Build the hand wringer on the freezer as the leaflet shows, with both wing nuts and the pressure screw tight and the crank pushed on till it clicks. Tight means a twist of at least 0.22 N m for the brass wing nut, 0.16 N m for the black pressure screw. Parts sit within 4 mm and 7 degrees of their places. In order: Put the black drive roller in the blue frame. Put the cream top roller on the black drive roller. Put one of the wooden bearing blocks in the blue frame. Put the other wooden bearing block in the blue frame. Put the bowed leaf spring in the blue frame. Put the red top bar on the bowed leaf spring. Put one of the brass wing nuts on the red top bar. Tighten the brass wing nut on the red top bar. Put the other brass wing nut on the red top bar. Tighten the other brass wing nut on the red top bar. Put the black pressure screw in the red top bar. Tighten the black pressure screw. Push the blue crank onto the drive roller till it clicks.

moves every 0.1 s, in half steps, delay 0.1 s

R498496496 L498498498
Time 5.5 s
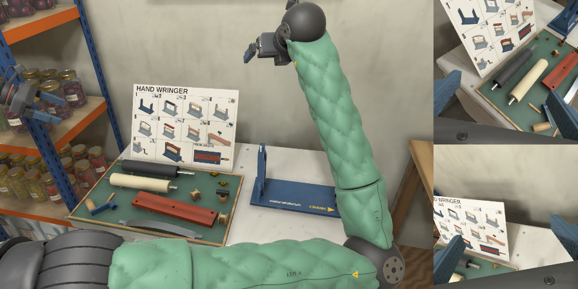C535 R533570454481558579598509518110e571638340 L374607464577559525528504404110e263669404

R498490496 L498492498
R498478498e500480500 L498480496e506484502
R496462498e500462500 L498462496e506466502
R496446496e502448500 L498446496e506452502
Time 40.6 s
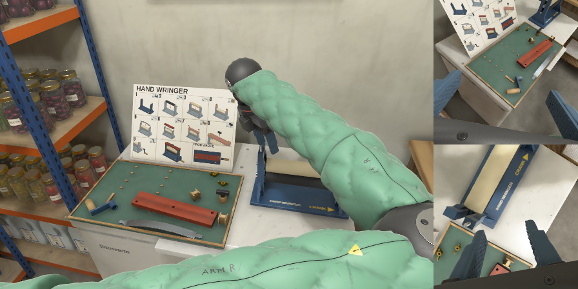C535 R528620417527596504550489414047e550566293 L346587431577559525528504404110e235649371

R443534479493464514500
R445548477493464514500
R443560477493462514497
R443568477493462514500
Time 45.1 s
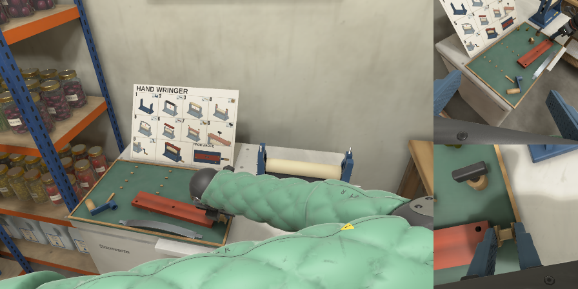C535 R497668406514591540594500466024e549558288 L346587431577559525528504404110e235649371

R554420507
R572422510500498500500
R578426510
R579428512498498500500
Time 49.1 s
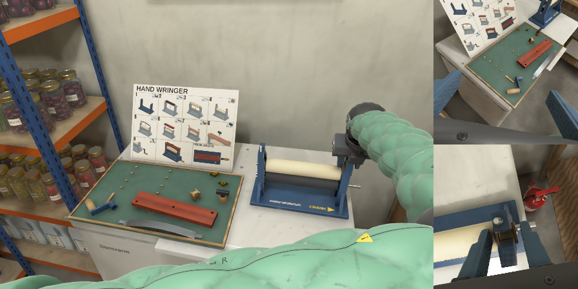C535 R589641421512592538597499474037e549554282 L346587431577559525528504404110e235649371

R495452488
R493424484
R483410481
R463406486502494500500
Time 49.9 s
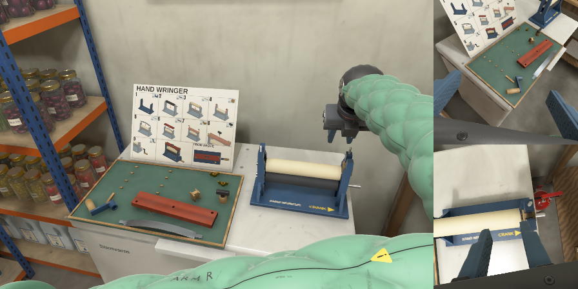C535 R573614419506591542599500486037e545543272 L346587431577559525528504404110e235649371

R392454506506474502503
R388460506506474502500
R388466506506474502500
R383476508506472502500
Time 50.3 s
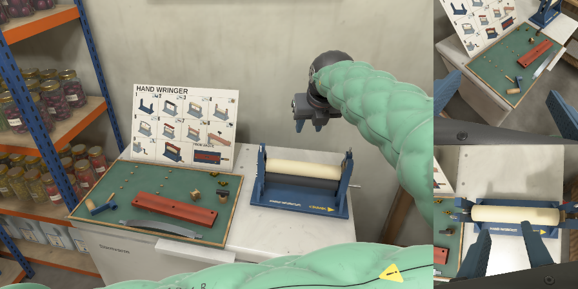C535 R550606420497589546600501505040e545541269 L346587431577559525528504404110e235649371

R383486508508472502500
R381494508508472502500e511534519
R382500506506470502500
R388514504506472502500
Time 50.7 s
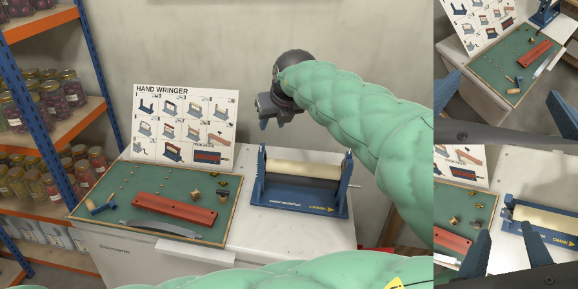C535 R526605422487587548597501524040e546545270 L346587431577559525528504404110e235649371

R388528504506472502500
R394544504506474502500
R404558505504478502500
R418574504504482502500
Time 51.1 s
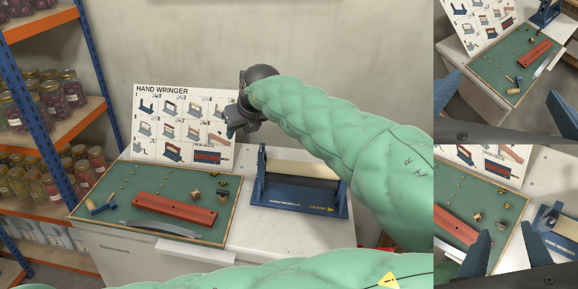C535 R505614424477585548591501542040e548551275 L346587431577559525528504404110e235649371

R432584500504484502500
R438594499504484502500
R446596501504486502500
R448594501504488500500
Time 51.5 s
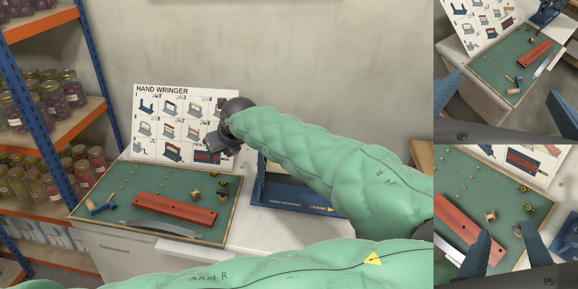C535 R492633425471583547586501551040e549557282 L346587431576559525528504404110e235649371

R448598499502488500500
R452590499502488500500
R458580500502490500503
R464564498502492500500
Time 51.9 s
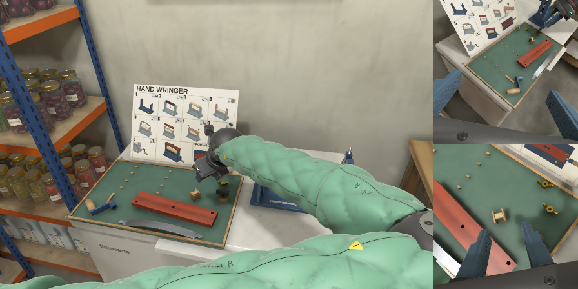C535 R483653426467582546581500558041e550567290 L346587432576559525528504404110e235649371

R474544499
R486520497502498500500
hold
hold
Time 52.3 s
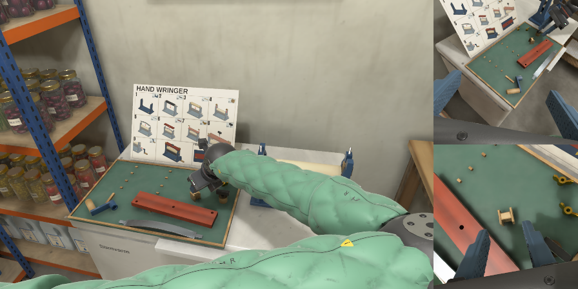C535 R479659426466582546580500560043e551570293 L346587431577559525528504404110e235649371

hold
hold
hold
R494510506
R487522513
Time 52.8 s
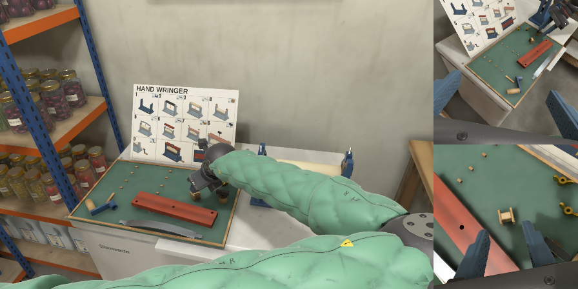C535 R479660426466582546580500560043e551571294 L346587431577559525528504404110e235649371

R483534519500500502500
R483534519
R481534517
R483530517
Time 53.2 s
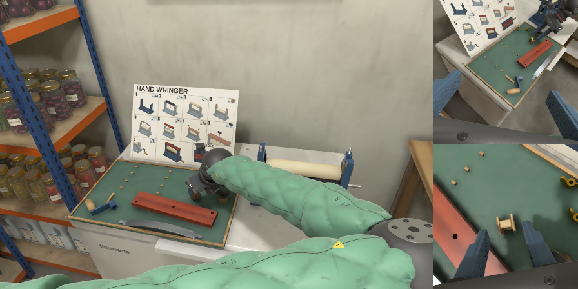C535 R476667430465582546580501560043e550578298 L346587432576559525528504404110e235649371

R485526515
R485522511
R492512506
hold
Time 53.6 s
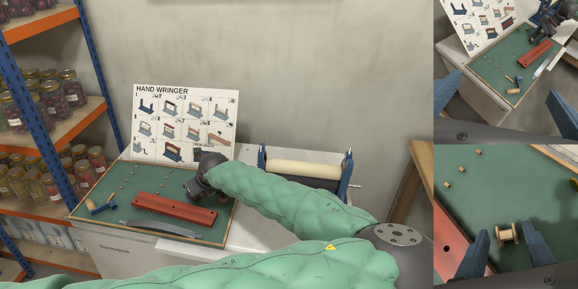C535 R473673433465582546580501560043e550586302 L346587431577559525528504404110e235649371

hold
R498496498502500500460
R498496498502500500460
R498496498500500500460
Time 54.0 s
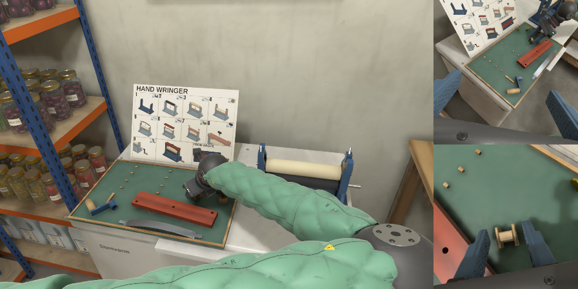C535 R473673433465581546580500560025e550586302 L346587431577559525528504404110e235649371

R500496498500500498475
hold
R498496498500500500500
hold
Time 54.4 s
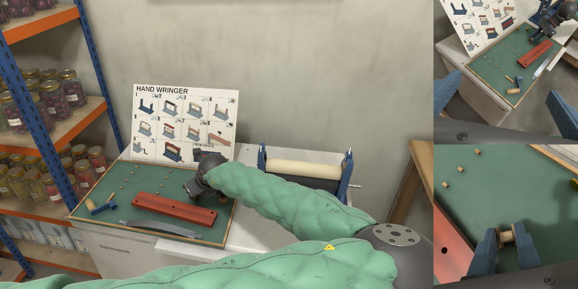C535 R474673433465582546580500560024e550586302 L346587431577559525528504404110e235649371

hold
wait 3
R500474496
R502450498500502500500
R518424499500510500500
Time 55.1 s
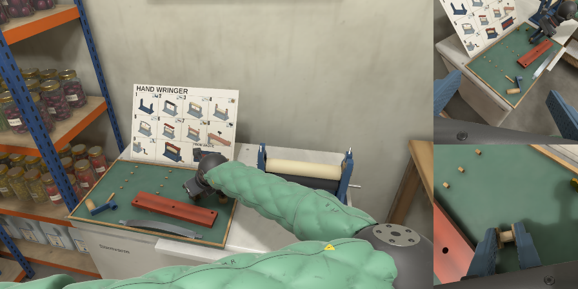C535 R474670433465581546580500560024e550584301 L346587432577559525528504404110e235649371

R534414502500518500500
R556406505500526500500
R572408506500534500500
R580410506500538500500
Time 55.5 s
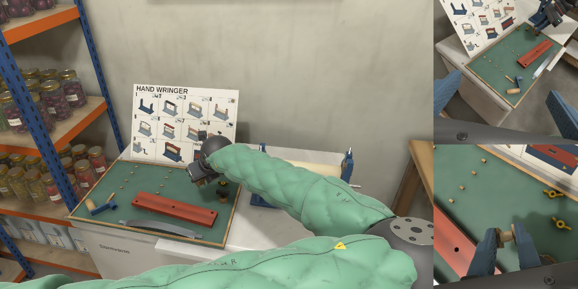C535 R483653434472582551588501548024e551573295 L346587431577559525528504404110e235649371

R580412506500538498500e501476474
R578412506500538498500e499484482
R580410508500540498500
R580412506500538500500
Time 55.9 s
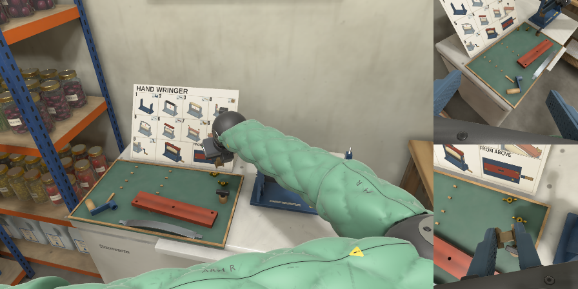C535 R500635436487582556598500522024e550565288 L346587431577559525528504404110e235649371

R580410506502538500500
R582416504500540500500
R580430502500540498500
R574476502500536498500
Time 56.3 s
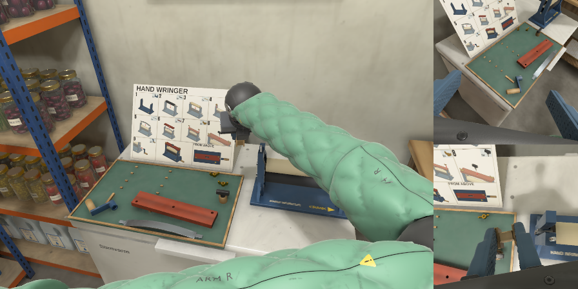C535 R515620437501582558600501497024e550561284 L346587431577559525528504404110e235649371

R568518504500532498500
R546544502500522500500
R524542499500512500500
R506522496
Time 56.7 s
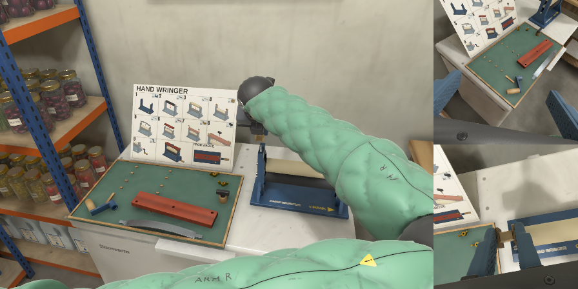C535 R529622438514582556597501475024e550561285 L346587432576559525528504404110e236649371

hold
R496496496
hold
hold
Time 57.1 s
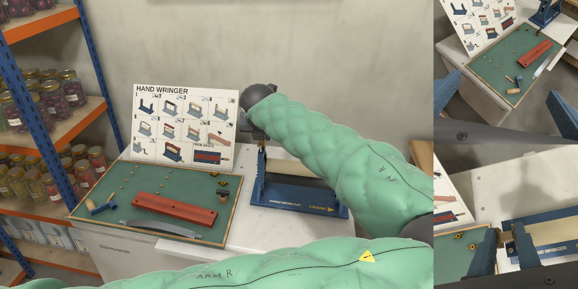C535 R529624438515582555597500474024e550561285 L346587431577559525528504404110e235649371

hold
R498512498502502498500
R498524498502502496500
R498528498
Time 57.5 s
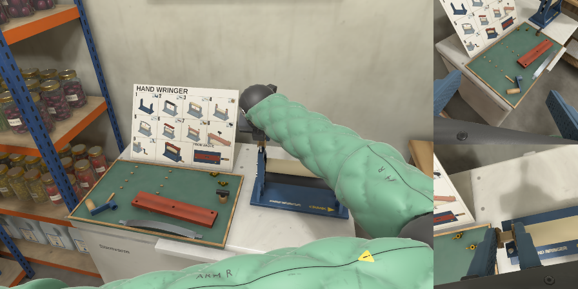C535 R529627438516582556596500473024e550561286 L346587431577559525528504404110e235649371

R498524498
R498528498
R498526498
R498532496
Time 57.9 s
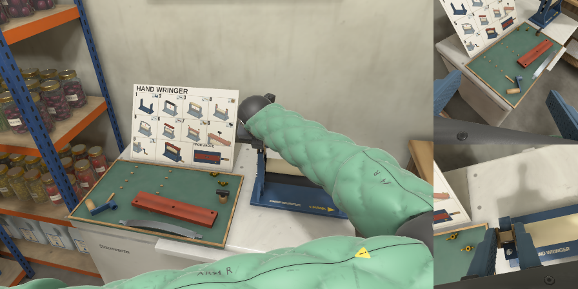C535 R529633438517581556596499473024e550562287 L346587431577559525528504404110e236649371

R498536498
R498530498
R498520498500500500513
R498512498
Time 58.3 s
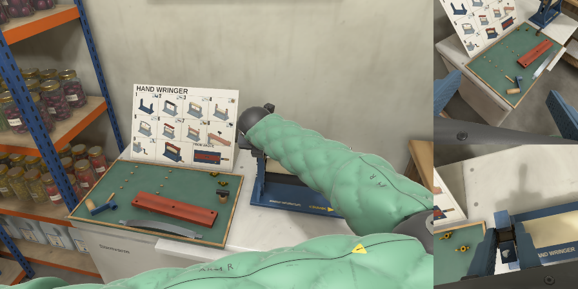C535 R529639438517581556596499473024e550563288 L346587431577559525528504404110e235649371

hold
hold
hold
hold
R497474490
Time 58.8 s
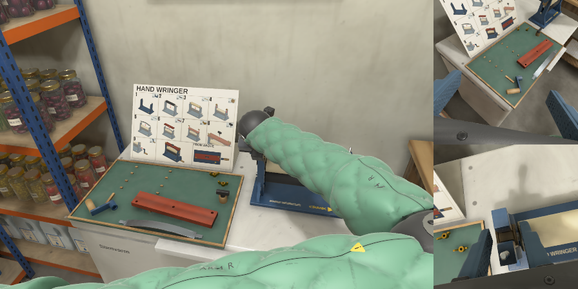C535 R529641438516581556596499473037e550564288 L346587431577559525528504404110e235649371

R495452484
R491426476
R483412471500496500500e499484476
R468412468500484500500e497480474
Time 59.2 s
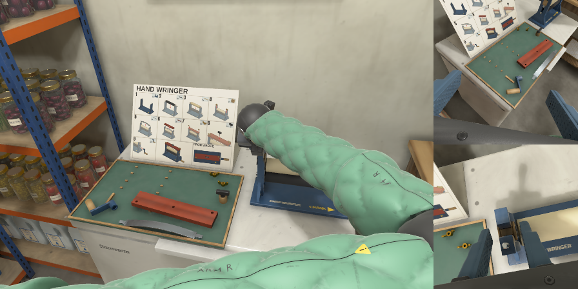C535 R528631435517581556596499473037e549558283 L346587431577559525528504404110e235649371

R450426465500472500500
R440456469500466500500
R437480473500462500500
R435508473500460500500
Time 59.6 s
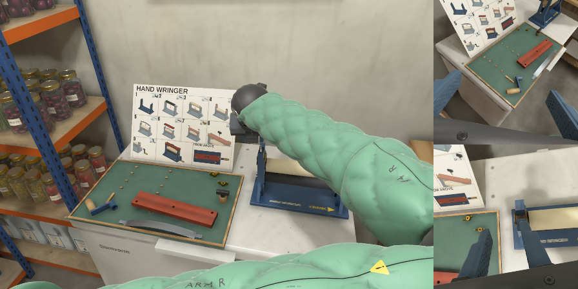C535 R520619430508581558599499489037e548552277 L346587431577559525528504404110e235649371

R435524473500460500500
R433536470498460500500
R434542468498460500500
R436544469500460500500
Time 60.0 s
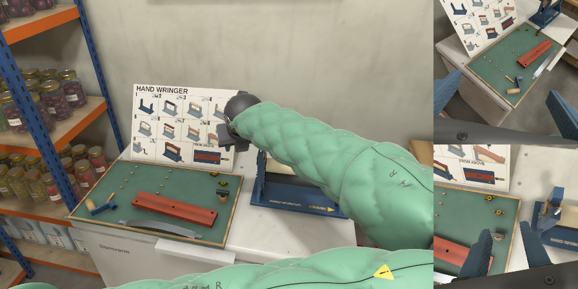C535 R505625424490582557598498521037e548551274 L346587431577559525528504404110e235649371

R436542469500460502500
R436540469500462502500
R434542468498462500503
R436544469498462500500
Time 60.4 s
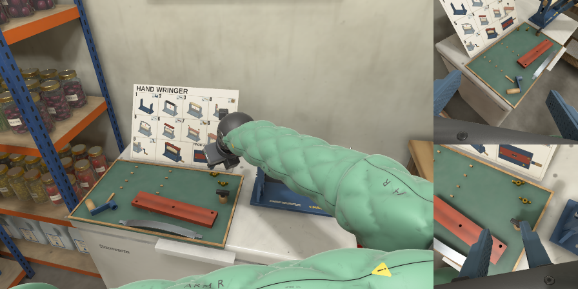C535 R492635418474582551588499547037e548553276 L346587431577559525528504404110e235649371

R438542469500460500500
R438542469500460500500
R436542469500460500500
R438542467498462500500
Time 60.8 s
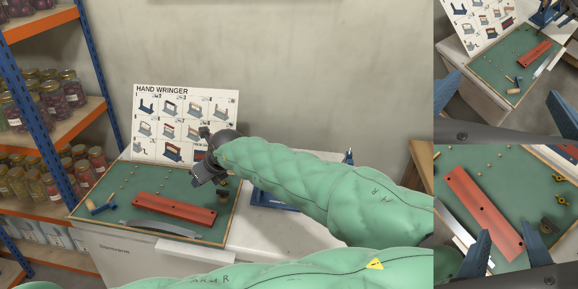C535 R479644412461582542572499570040e549558280 L346587431577559525528504404110e235649371

R438542467498462500500
R440540467500462500500
R438542465500460500500
R444540467498464500500
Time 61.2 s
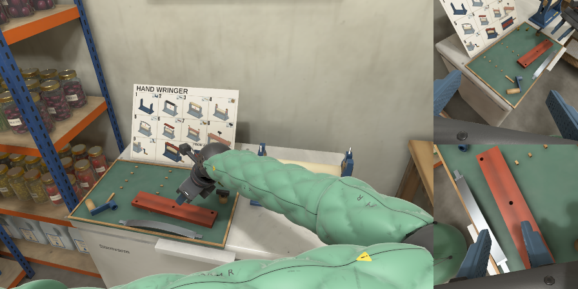C535 R468652406452582531553499585040e550563284 L346587431577559525528504404110e235649371

R447534471498468500500
R459526478500474500500
R469518482500480500500
R486506491
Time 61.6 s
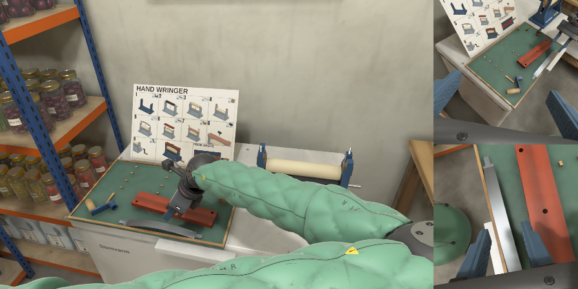C535 R457661400446582517530500596040e551572291 L346587431577559525528504404110e236649371

R494500496
R498498498500500500500
hold
R498498498
R490508499
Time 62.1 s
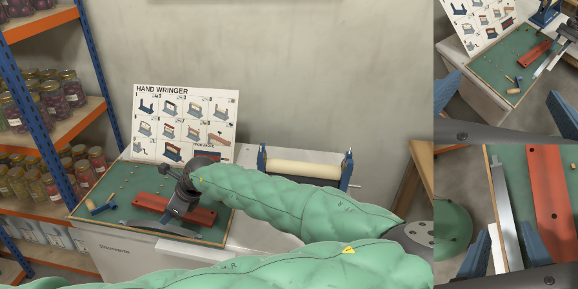C535 R456662400446582516527500596040e551572292 L346587431577559525528504404110e235649371

R482522501
R476532505500498500500
R474536505
R474536505
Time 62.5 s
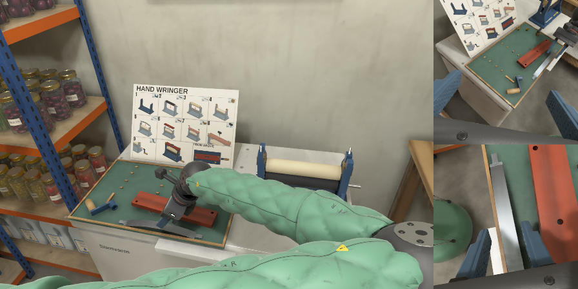C535 R452668401445582515526500596040e551578296 L346587431576559525528504404110e235649371

R476532503
R478526501
R482522501
R488512499
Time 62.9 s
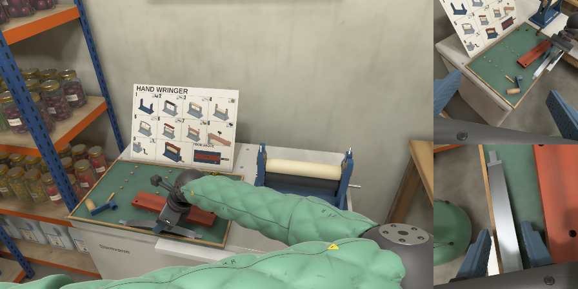C535 R447675402445582515526500596040e550584300 L346587431577559525528504404110e236649371

hold
hold
R498496498500500500460
hold
hold
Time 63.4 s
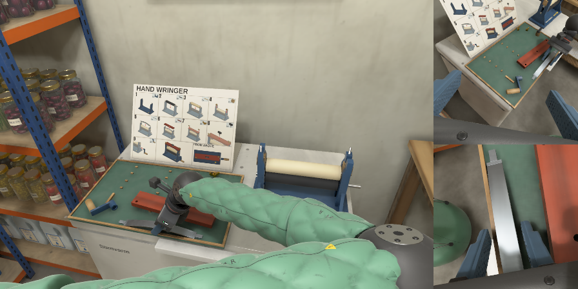C535 R447675402445582515526500596033e550584301 L346587431577559525528504404110e235649371

hold
hold
hold
R500474498
R504450500
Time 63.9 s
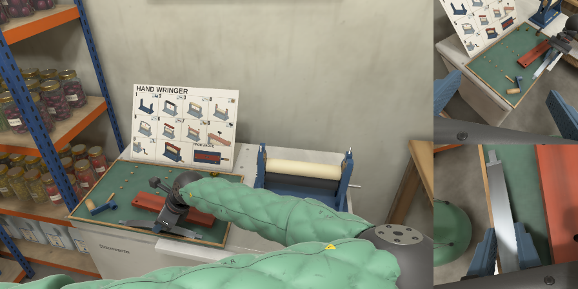C535 R447675402445582515526500596024e550585301 L346587431577559525528504404110e236649371

R522430503
R544422508
R569420516
R583426520
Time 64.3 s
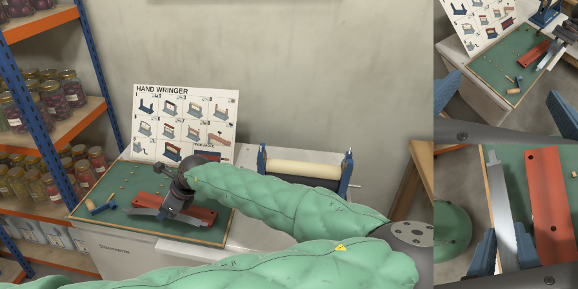C535 R456660404446583515526500596024e551575294 L346587431577559525528504404110e235649371

R591432521e502478470
R593432521e501484472
R591432521
R593430523
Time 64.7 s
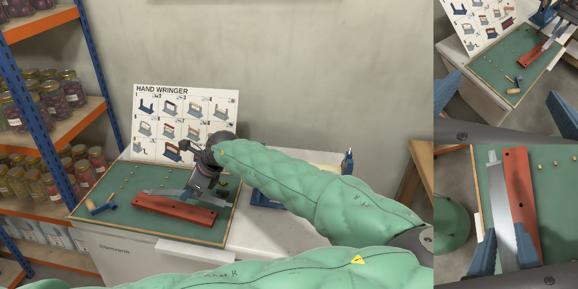C535 R475646409445582515526500596024e551568286 L346587431576559525528504404110e235649371

R589432521
R593430521
R591432521
R591434521
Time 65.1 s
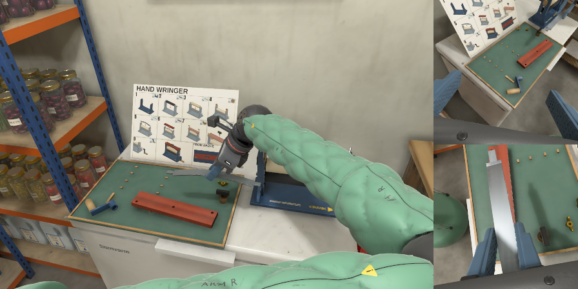C535 R494633413445582515526500596024e550565283 L346587431577559525528504404110e235649371

R593434521
R597436523
R599446523
R603456523
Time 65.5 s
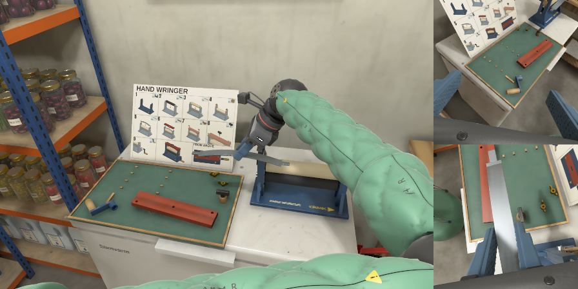C535 R515621418445582515526500596024e551565283 L346587431577559525528504404110e235649371

R605472523
R607482526
R609494526
R607502526
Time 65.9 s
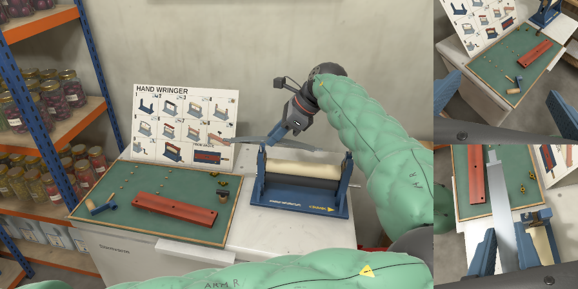C535 R537617424445582515526500597024e551570289 L346587431576559525528504404110e235649371

R603506523
R591510521
R561518513
R534526506
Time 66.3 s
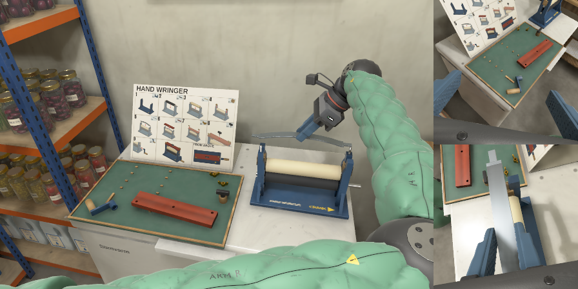C535 R556620428445582515526500596024e550577298 L346587432576559525528504404110e235649371

R512518501
hold
hold
hold
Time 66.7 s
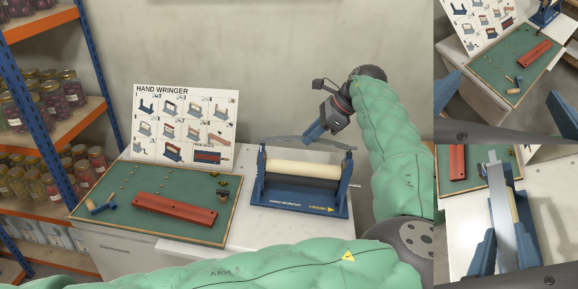C535 R558622429445582515526500596024e550578299 L346587431577559525528504404110e235649371

R496512498
R496528498498500500500
R496532496
R498526496
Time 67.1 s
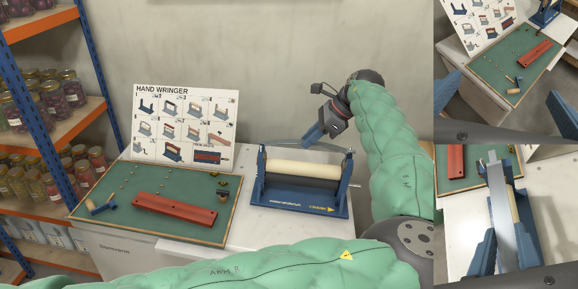C535 R558627429445583514526501596024e550578299 L346587431577559525528504404110e235649371

R498520496
R496518498
R498516498
R498518498
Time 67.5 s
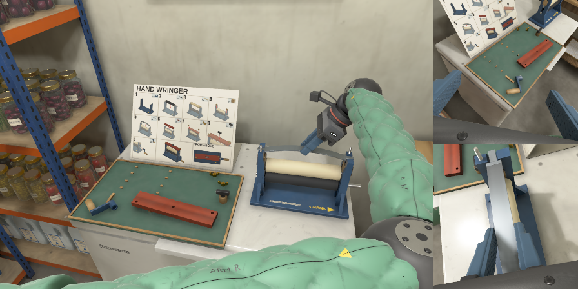C535 R558632429445583514526501596024e550579299 L346587431577559525528504404110e235649371

R498518496
R498518496500500500512
hold
R498498498
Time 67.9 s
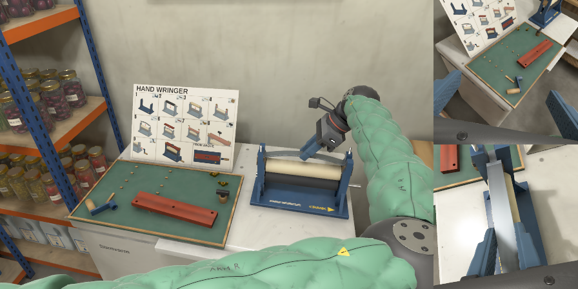C535 R558636429445582514526501596036e550579299 L346587431577559525528504404110e235649371

hold
hold
hold
R506476494
R513456491500500498503
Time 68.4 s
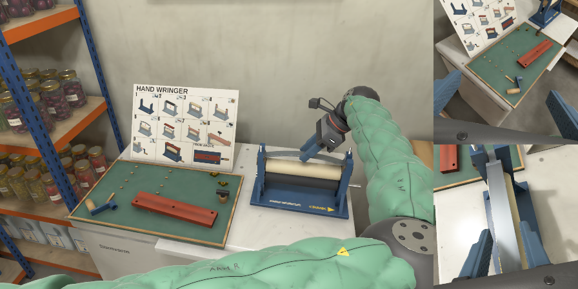C535 R558636429445582514526501596036e550579300 L346587431577559525528504404110e235649371

R503432486
R479422483500502500505
R443426483
R413440485502502500504
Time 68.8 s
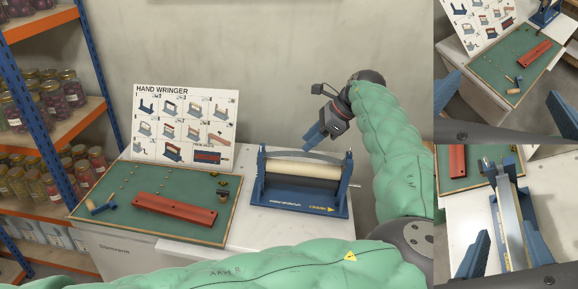C535 R555622426446583514527501596042e551574295 L346587431577559525528504404110e235649371

R397448487502502500500e501490480
R397450485500504500504e501494484
R395458484e501498490
R393466486500502502504
